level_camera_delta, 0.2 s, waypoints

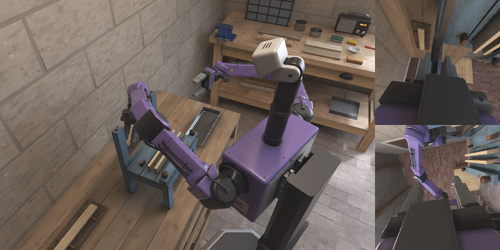R 37 786 1077, -64 0 -77, 0 100 0, 66. L -253 886 840, -23 83 -50, 91 0 -42, 28. Base. Camera 1196, 0 69 72, 100 0 0

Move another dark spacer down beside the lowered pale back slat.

R499500500500501500500 L494520488501500500500 B500500500
